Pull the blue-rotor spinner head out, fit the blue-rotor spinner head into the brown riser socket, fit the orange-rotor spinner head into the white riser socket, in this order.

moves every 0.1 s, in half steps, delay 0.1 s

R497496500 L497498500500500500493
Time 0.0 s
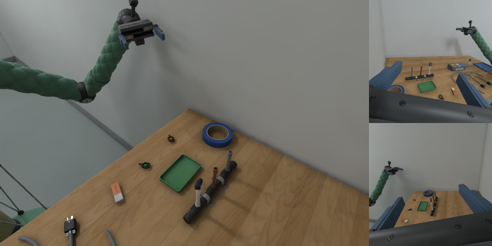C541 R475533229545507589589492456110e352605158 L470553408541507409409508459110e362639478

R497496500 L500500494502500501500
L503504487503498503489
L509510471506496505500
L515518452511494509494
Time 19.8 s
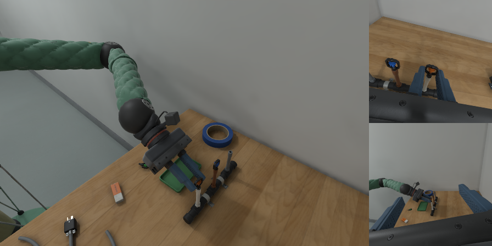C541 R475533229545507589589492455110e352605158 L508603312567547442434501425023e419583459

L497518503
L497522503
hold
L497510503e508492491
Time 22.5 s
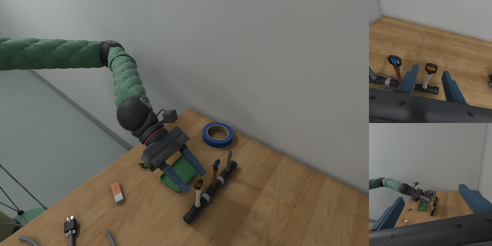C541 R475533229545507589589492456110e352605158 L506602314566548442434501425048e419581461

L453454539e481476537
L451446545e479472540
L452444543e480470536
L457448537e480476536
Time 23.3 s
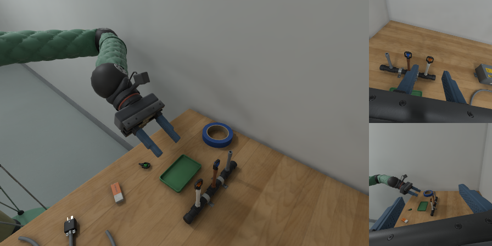C541 R475533229545507589589492456110e352605158 L491587326566548442434501425048e410573476

hold
R496496502
L497496503
hold
hold
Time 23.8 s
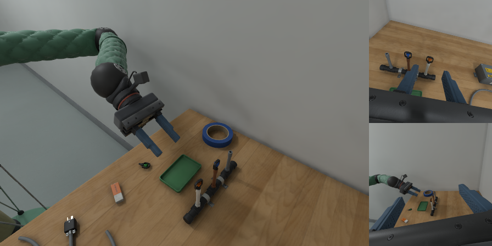C541 R475533229545507589589492456110e352605158 L491587327566548442434501425048e410572476

hold
hold
hold
hold
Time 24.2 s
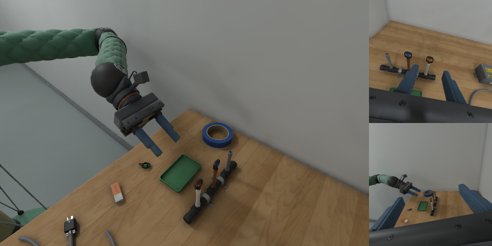C541 R475533229545507589589492456110e352605158 L491587326566548442434501425048e410572476

hold
hold
hold
hold
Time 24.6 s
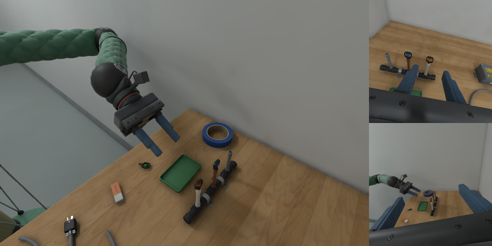C541 R475533229545507589589492456110e352605158 L491587326566548442434501425048e410572476

done
